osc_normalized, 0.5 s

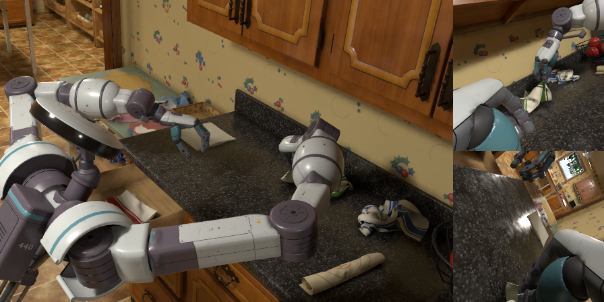R 901 -69 1048, 43 15 -89, -20 98 7, 0, tips 21 50 154, 30 62 155, 4 62 155. L 657 189 1057, 21 -38 -90, -84 40 -37, 35, tips 21 -30 153, 30 -86 154, 6 -86 154. Base. Camera -305 -1171 1957, 55 68 -47, 79 -60 6

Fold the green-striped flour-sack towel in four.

[-0.060, 0.008, 0.111, 0.013, 0.054, -0.045, 1.00, 0.000, 0.000, 0.000, 0.000, 0.000, 0.000, 0.000, 0.000, 0.000, 0.000, 0.000, 0.000, 0.000, 0.000, 0.000, 0.40, 0.000, 0.000, 0.000, 0.000, 0.000, 0.000, 0.000, 0.000, 0.000, 0.000, 0.000, 0.000]
